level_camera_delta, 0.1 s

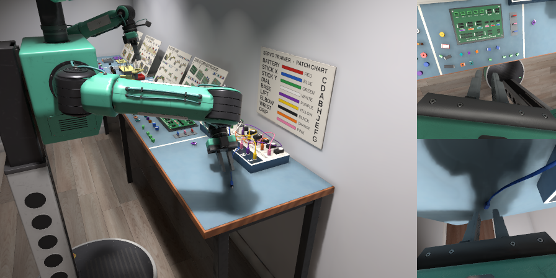R 70 622 1005, 22 71 -67, 95 0 32, 24. L -345 325 1557, 21 97 -13, 12 -16 -98, 19. Base. Camera 669, 0 44 90, 100 0 0

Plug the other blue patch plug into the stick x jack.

R508514483500502500502 L500500500 B500500500
